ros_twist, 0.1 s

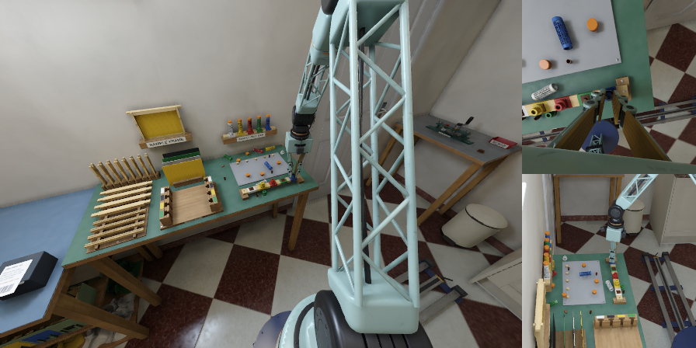R 693 -271 62, 0 0 -100, -34 -94 0, 17. Camera 58 179 710, 70 -28 -66, -37 -93 0

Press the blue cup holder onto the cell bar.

twist: {linear: {x: 0.000, y: 0.000, z: 0.020}, angular: {x: 0.00, y: 0.00, z: 0.00}}
gripper: {position: 0.008}
